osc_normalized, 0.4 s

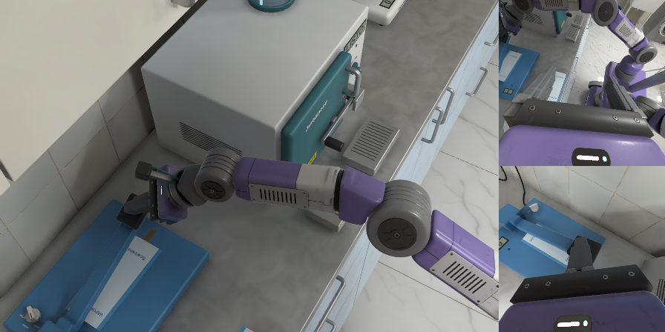R 772 -15 177, 72 32 -62, 57 -78 27, 0. L 334 198 391, 11 -80 -59, -99 -13 -2, 94. Camera 235 365 1144, 33 -48 -81, -85 -53 -4

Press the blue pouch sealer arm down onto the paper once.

[-0.077, 0.067, 0.248, 0.000, 0.000, 0.000, 0.99, 0.000, 0.000, 0.000, 0.000, 0.000, 0.000, -1.00]
